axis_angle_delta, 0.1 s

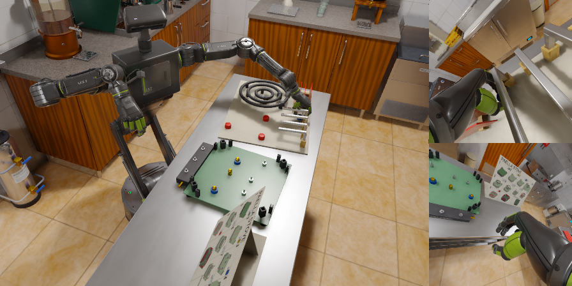R 440 -287 1166, 0 0 -100, 100 0 0, 28, tips 16 25 124, 24 69 125, 7 69 125, -10 41 66, -22 39 60. L 577 571 936, -1 1 -100, -81 -59 0, 21, tips 15 -28 125, 24 -63 126, 6 -65 125, -9 -40 58, -21 -41 53. Base. Camera 1365 -688 1948, -58 49 -65, 63 78 3

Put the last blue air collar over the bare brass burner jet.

right position: 0.0 0.0 0.0; gripper: 2.8; thumb: 0.0 0.0 0.0; index: 0.0 0.0 0.0; middle: 0.0 0.1 0.0; ring: 0.0 0.0 0.0; little: 0.0 0.0 0.0
left position: 0.0 0.0 3.0; rotation: -0.09 -0.86 0.50 0.3; gripper: 0.7; thumb: 0.2 -0.9 -0.2; index: -0.1 0.6 -0.2; middle: 0.0 0.4 -0.1; ring: -0.1 -0.1 -0.1; little: 0.0 -0.1 -0.2
base: 0.0 0.0 0.0
